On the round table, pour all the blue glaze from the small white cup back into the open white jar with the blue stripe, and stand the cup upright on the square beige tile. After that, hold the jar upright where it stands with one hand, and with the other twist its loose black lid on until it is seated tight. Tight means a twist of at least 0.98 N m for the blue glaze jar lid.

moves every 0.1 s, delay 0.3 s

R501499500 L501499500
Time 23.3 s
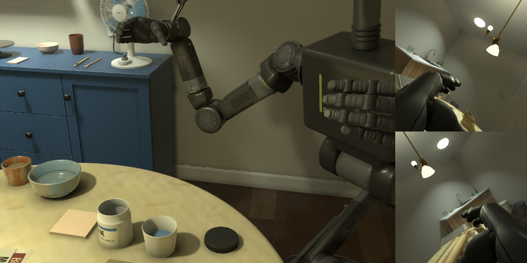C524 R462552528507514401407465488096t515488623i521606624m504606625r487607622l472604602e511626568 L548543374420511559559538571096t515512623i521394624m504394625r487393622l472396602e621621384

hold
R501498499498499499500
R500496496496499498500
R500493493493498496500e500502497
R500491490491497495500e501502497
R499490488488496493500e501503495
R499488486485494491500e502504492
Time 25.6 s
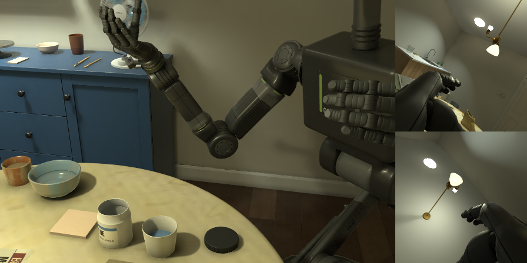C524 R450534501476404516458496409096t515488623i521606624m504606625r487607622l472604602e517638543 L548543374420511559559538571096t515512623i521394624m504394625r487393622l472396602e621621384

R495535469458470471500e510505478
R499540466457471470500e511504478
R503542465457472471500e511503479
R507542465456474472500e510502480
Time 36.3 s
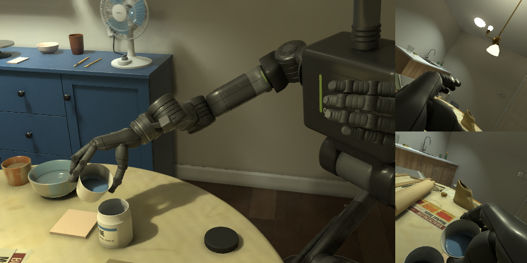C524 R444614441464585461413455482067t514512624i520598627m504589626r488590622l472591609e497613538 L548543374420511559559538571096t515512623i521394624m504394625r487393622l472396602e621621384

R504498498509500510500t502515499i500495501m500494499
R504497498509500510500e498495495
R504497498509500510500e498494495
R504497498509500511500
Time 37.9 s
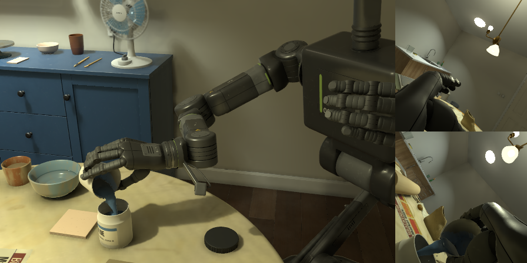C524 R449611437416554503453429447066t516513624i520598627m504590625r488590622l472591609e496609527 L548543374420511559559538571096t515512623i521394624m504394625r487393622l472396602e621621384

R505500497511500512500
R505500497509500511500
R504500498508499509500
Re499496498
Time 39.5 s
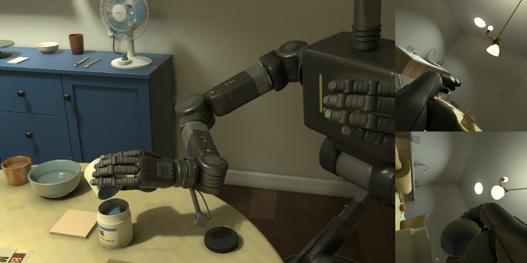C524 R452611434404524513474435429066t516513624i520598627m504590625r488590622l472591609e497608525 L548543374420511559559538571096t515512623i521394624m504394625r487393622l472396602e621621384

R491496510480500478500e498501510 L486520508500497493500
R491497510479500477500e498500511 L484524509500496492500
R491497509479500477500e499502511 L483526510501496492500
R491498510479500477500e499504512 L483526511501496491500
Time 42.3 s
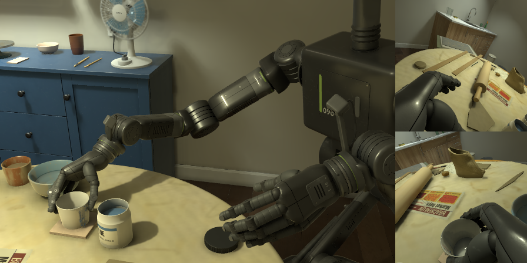C524 R429632445506566425400500491066t516513624i521598627m504590625r488590622l472591609e500619543 L518592388425551542551505586096t515512623i521394624m504394625r487393622l472396602e617631393

L501499501
hold
Rt500507500i500497501m500496500
Rt499500500i500499500m500499500
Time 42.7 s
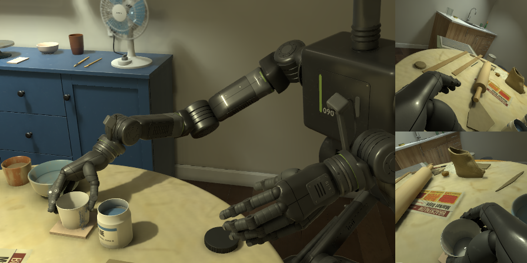C524 R429632445506566425400500491066t516513624i521598627m504590625r488590622l472591609e500619543 L518592389425551542551505586096t515512623i521394624m504394625r487393622l472396602e617630392

R500499500t500499500i500501500m500501500r500501500l500501500
Rt500499500i500501500m500502500r500502500l500502499
R501499500t501500500i500502499m500503500r500503500l500503499
Rt500499500i500502499m500504500r500504500l500504498
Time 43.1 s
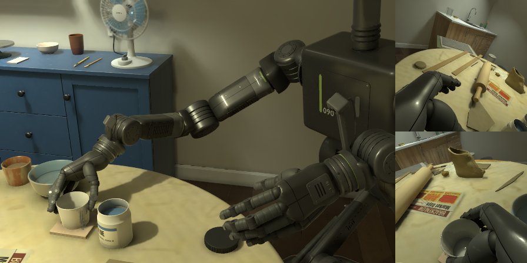C524 R429632445506566425400500491069t515510625i521599626m504590625r488590622l472591609e500619543 L518592389425551542551505586096t515512623i521394624m504394625r487393622l472396602e617630392

Rt500487500i500504499m500508500r500508500l500508497
Rt499480499i500507498m500510500r500510500l500508496
Rt499481498i500508497r500508500
Rt500492499i500504499l499506497
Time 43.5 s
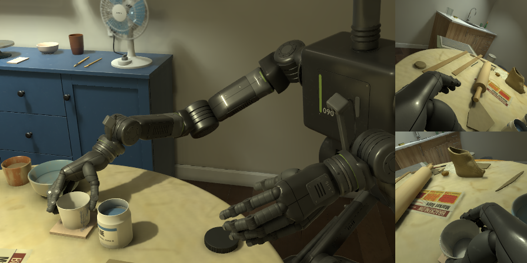C524 R429632445506566425400500491073t516508625i521599626m504594625r488593622l473593608e500619543 L518592389425551542551505586096t515512623i521394624m504394625r487393622l472396602e617630392

Rt500501500
hold
hold
hold
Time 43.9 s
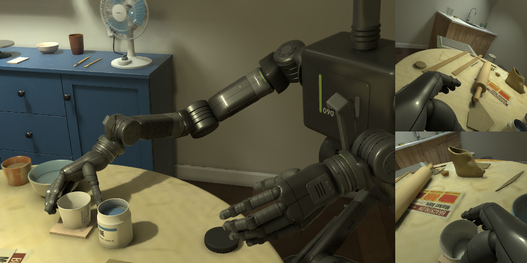C524 R429632445506566425400500491096t515489623i521605625m504603625r488602622l473598606e500619543 L518592389425551542551505586096t515512623i521394624m504394625r487393622l472396602e617630392

R501493504
R500486511
R501475520500499501500i500498501
R504464527501497501500i500497501
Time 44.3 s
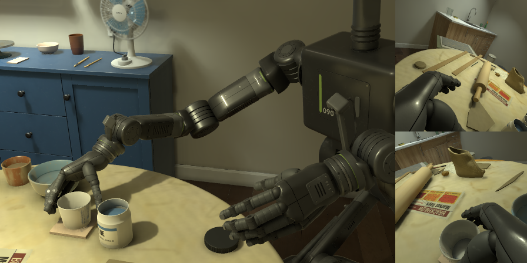C524 R429632446506566425400500491096t515492624i521606624m504603625r488602622l472600605e500618543 L518592389425551542551505586096t515512623i521394624m504394625r487393622l472396602e617630392

R515464522504490504500i500497501
R532474507508480509500e494485521
R545486492511474512500
R549492485512472513500
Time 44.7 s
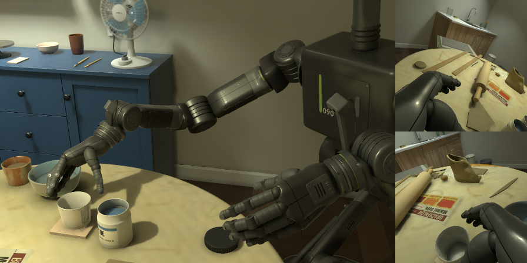C524 R430621454508567426401498488096t515492624i521603625m504603625r488602622l472600605e498614552 L518592389425551542551505586096t515512623i521394624m504394625r487393622l472396602e617630392

R550496481512472514500
R548497481512472514500
R550497481512472513500
R551497481512472513500
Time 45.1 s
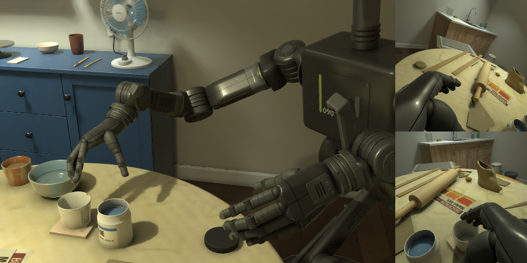C524 R451616451519582446416485448095t515492624i521601626m504603625r488602622l472600605e496610555 L518592389425551542551505586096t515512623i521394624m504394625r487393622l472396602e617630392

R552499481512472513500
R554500480512472513500
R557503479512473513500
R558507478511474512500
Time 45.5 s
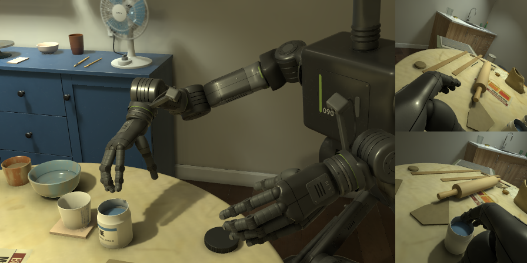C524 R472616444519593470448483416095t515492624i521601626m504603625r488602622l472600605e494607548 L518592389425551542551505586096t515512623i521394624m504394625r487393622l472396602e617630392

R559510479510476511500
R556513481509479510500
R547512485507484508500e503497473
R535509489504489505500e503497479
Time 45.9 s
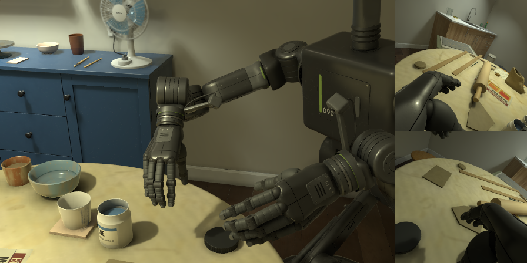C524 R493619436510599489482491402095t515492624i521601626m504603625r488602622l472600604e493604535 L518592389425551542551505586096t515512623i521394624m504394625r487393622l472396602e617630392

R521505494502493503500
R509502498501497501500
hold
hold
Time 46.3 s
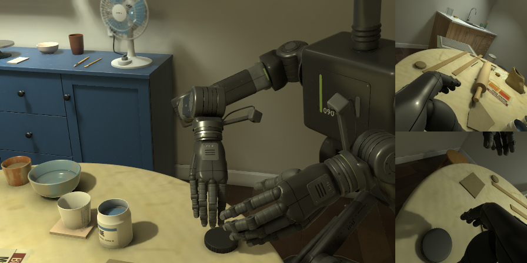C524 R512624431500600500505500400095t515492624i521601626m504603625r488602622l472600604e495604526 L518592388425551542551505586096t515512623i521394624m504394625r487393622l472396602e617630393

hold
hold
hold
hold
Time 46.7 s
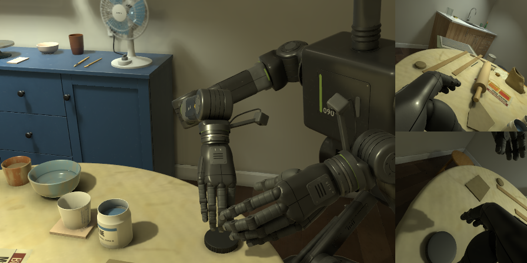C524 R512624430500600500506500400095t515492624i521601626m504603625r488602622l472600604e495604526 L518592388425551542551505586096t515512623i521394624m504394625r487393622l472396602e617630393

hold
R500511501
R500523501
R500531501
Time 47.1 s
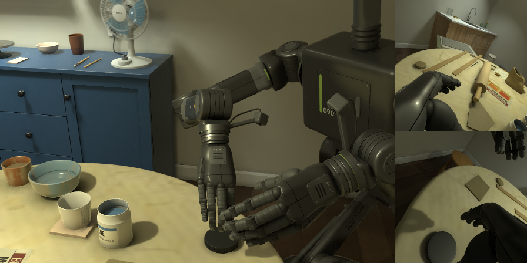C524 R512624430500600500506500400095t515492624i521601626m504603625r488602622l472600604e495604526 L518592388425551542551505586096t515512623i521394624m504394625r487393622l472396602e617630393

R500532501
R501528501
R501519501
R501510501
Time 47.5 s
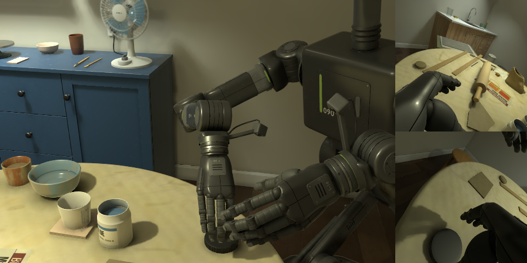C524 R512636430500600500505500400095t515492624i521601626m504603625r488602622l472600604e497610528 L518592388425551542551505586096t515512623i521394624m504394625r487393622l472396602e617630393

hold
hold
hold
hold
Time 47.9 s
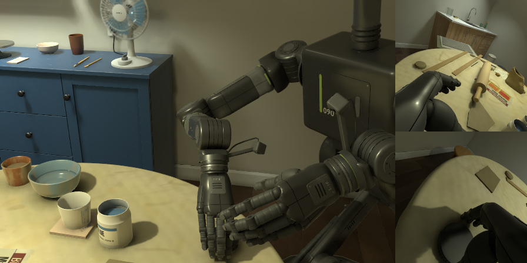C524 R512642430500600500505500400095t515492624i521601626m504603625r488602622l472600604e498612529 L518592388425551542551505586096t515512623i521394624m504394625r487393622l472396602e617630393

Rt500505501i500501500m500498500r500498500l500497501
Rt500507501i500498500m500495500r500496500l500496502
Rr500495500l500495502
Rt500504500i500497500m500495500r500495500l500495502
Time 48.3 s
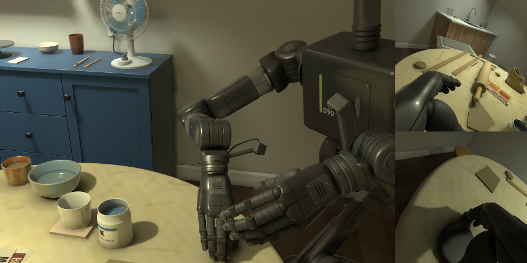C524 R512642430500600500505500400095t515492624i521601626m504603625r488602622l472600604e498612529 L518592388425551542551505586096t515512623i521394624m504394625r487393622l472396602e617630393

Rt500503500i500497500m500495500r500495500l500495502
Rm500495500r500495500l500494501
Rt500503500i500497500m500495500r500495500
Rt500503500i500497500m500495500r500495500l500496500
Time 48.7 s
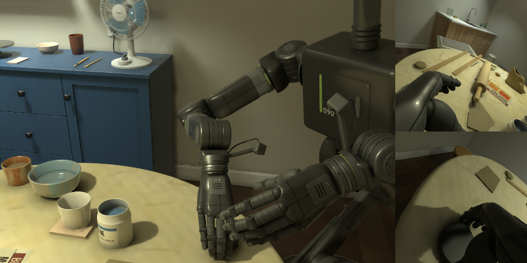C524 R512642430500600500505500400082t515499625i521597626m504596625r488596622l473590609e498612529 L518592388425551542551505586096t515512623i521394624m504394625r487393622l472396602e617630393

Rm500495500r500495500l499496500
Rt500503500i500498500m500495500r500495500l499495500
Ri500498500m500495500r500495500l500495500
Rt500498500m500500499r500495500l500496500
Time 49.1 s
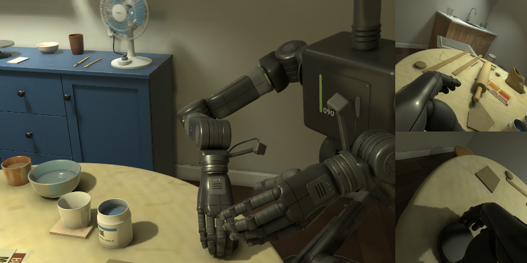C524 R512642430500600500505500400074t515503625i521594626m504590625r488590622l473585609e498612529 L518592388425551542551505586096t515512623i521394624m504394625r487393622l472396602e617630393

Ri500498500m500501500r500495500l500495500
Ri500498500r500495500l500495500
Rt500499499r500495500l500495500
Rt500498500i500498500r500495500l500495500
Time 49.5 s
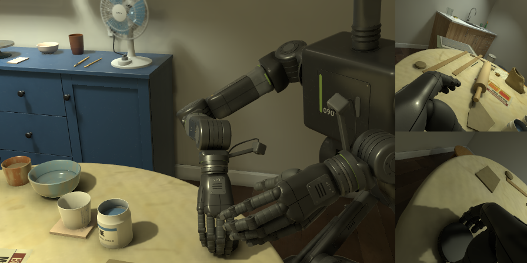C524 R512642430500600500505500400073t515502625i521592626m504589625r488584622l472579609e498612529 L518592388425551542551505586096t515512623i521394624m504394625r487393622l472396602e617630393

Ri500498500r500495500l500495500
Rr500495500l500495500
Ri500498500r500495500l500495500
Rt499500500i500498500r500501500l500495500
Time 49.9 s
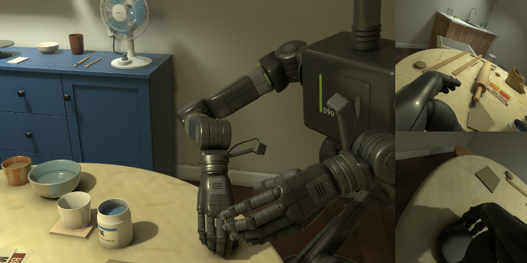C524 R512642430500600500505500400075t515499624i521590626m504590625r488579622l472573609e498612529 L518592388425551542551505586096t515512623i521394624m504394625r487393622l472396602e617630393

Rt499499500l500495500
Ri500497500l500495500
Rl500495500
Rl500494500
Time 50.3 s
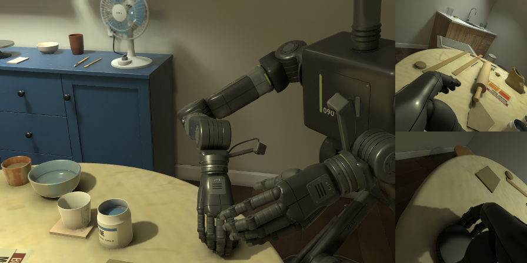C524 R512642430500600500505500400076t515498625i520587626m504590625r488577622l472567609e498612529 L518592388425551542551505586096t515512623i521394624m504394625r487393622l472396602e617630393

Ri501497500l500494500
Rl501494500
Rl501494500
Ri500501500r500503500l500498500
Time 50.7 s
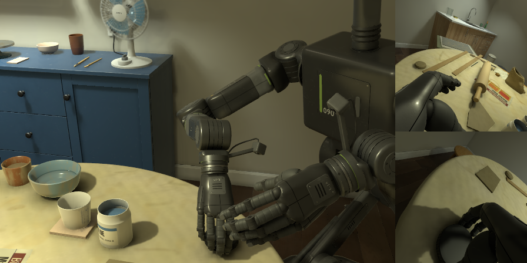C524 R512642430500600500505500400076t515497625i520585626m504590625r488578622l472560609e498612529 L518592388425551542551505586096t515512623i521394624m504394625r487393622l472396602e617630393

Rt501518501i499493499m500495499r500504500l499526500
Rt502537499i499483498m500490499l500530500
R500497501t503550493i499475495m500487498
R500488501t503545494i499472495r500496499
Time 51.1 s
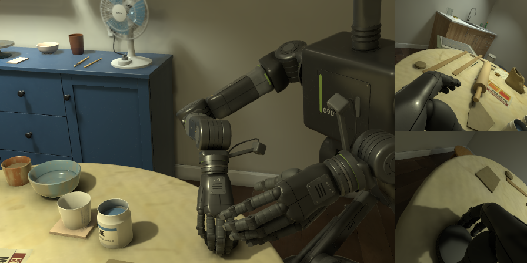C524 R512642430500600500505500400073t515498625i521584626m504589625r488580622l471559610e498612529 L518592388425551542551505586096t515512623i521394624m504394625r487393622l472396602e617630393

R500477501500499499500t503545492i499469494m500487498r500494499l501500499
R498464501500498500500m501486498r500493499
R493456501500497500500l500498500 L499500502
R482456502500496500500r500496500 L492504508500499501500
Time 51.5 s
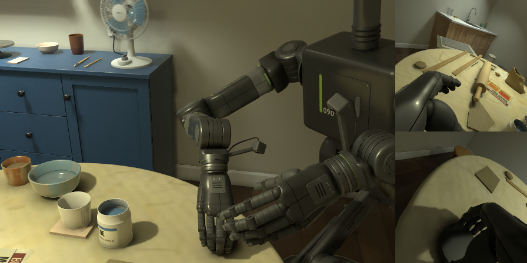C524 R512639430500600500506500400066t515504625i521585626m504586625r488580621l472584610e497610528 L518592388425551542551505586096t515512623i521394624m504394625r487393622l472396602e617630393

R470462503500496500500r500498500 L483510515501499502500
R459475504500496500500 L471518524503499503500
R451486505500496500500 L462524532504499503500
R448494505499496500500 L455528538504499503500
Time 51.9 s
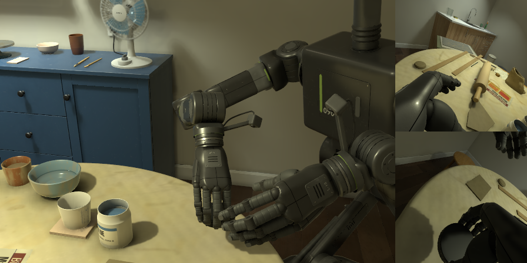C524 R507622430500600500511500401066t515504625i521585626m504585625r487579621l473582609e494601526 L516593390424550542551505586096t515512623i521394624m504394625r487393622l472396602e614632395

R449497505499496500500 L453529539504499504500
R449498504500497500500 L452532539504499506500e481513532
R449498504500497500500 L454534537504498508500e489506519
R450497504500497501500 L458537533504499511500e495505512
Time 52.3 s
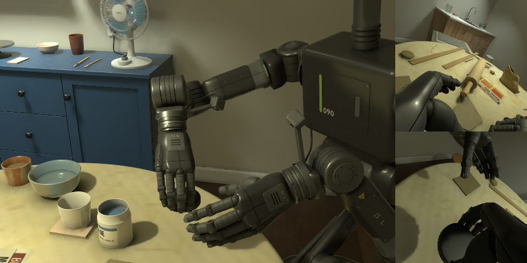C524 R486617432501600500517500401066t515504625i521585626m504585625r487579622l473582609e492596526 L498604403422544544550503587096t515512623i521394624m504394625r487393622l472396602e604640409

R453497503500497501500 L463538527504500514500e497505512
R462498503500497501500 L473533519503501515500e499508517
R473498502 L483525512502502513500
R486499502500499501500 L492514506502501508500
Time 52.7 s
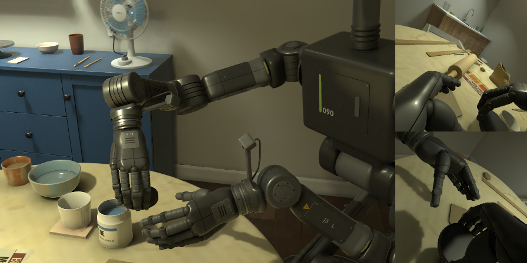C524 R462616433501600500522500402066t515504625i521585626m504585625r487579622l473582609e492588519 L477621419415528545548505588096t515512623i521394624m504394625r487393622l472396602e600643416

R496499501t501545492r501498500
hold
hold
Rr501496499
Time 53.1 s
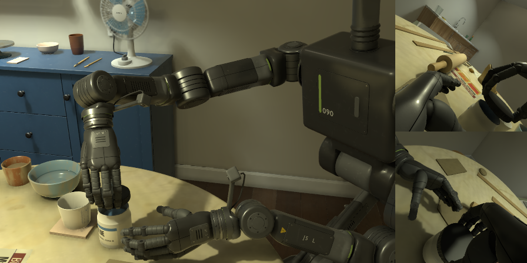C524 R454616433501600500524500403066t515504625i521585626m504585625r487579622l473582609e493583513 L471627423413517547549509587096t515512623i521394624m504394625r487393622l472396602e600645422

hold
R502499500 L501499499
hold
L501499499
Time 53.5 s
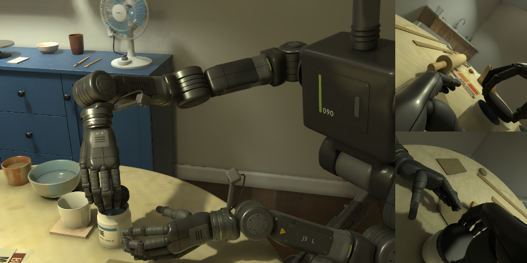C524 R454616433501600500524500403066t514504625i522585626m504586625r488579621l473582609e493584513 L472627423413517547549509587096t515512623i521394624m504394625r487393622l472396602e600645422

hold
hold
hold
L492501505
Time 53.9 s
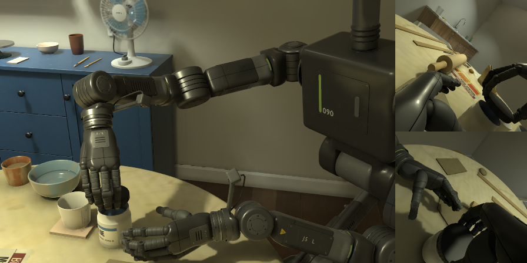C524 R454616433501600500524500403066t514504625i522585626m504586625r488579621l473582609e493584513 L472627422413517547549509587096t515512623i521394624m504394625r487393622l472396602e600645422

L483504511
L473506517
L468508519
L468508519499500499500e471488517
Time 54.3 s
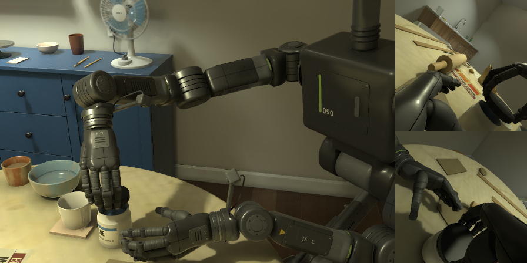C524 R454616433500600500524500403066t514504625i522585626m504586625r488579621l473582609e493584513 L468628424413517547549509587096t515512623i521394624m504394625r487393622l472396602e597645425

R502498500 L472508517e473486511
Rt503545492m500487498r500496500 L479506513e479488508
L486504510e485491506
L493501506
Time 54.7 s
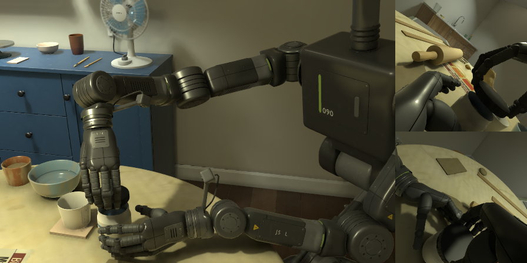C524 R454616433501600500524500403066t514504625i522585626m504586625r488579621l473582609e493584513 L454632432413518547549509587096t515512623i521394624m504394625r487393622l472396602e585640432

hold
Rr500497500
hold
Lt500498501i500502501m500503500r500503500l500502501
